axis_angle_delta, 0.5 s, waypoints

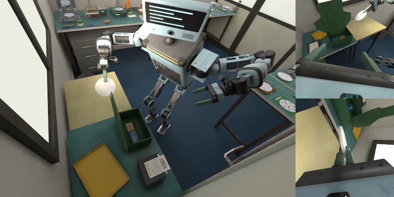R 532 -197 171, 53 63 -57, 35 45 82, 7. L 333 347 286, 60 -64 -49, -80 -54 -28, 110. Base. Camera 908 445 828, -53 -39 -75, -66 74 9

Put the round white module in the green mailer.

right position: -3.4 11.1 2.4; rotation: -0.50 0.37 0.78 11.1; gripper: 0.0
left position: 0.0 0.0 0.0
base: 0.0 0.0 0.0
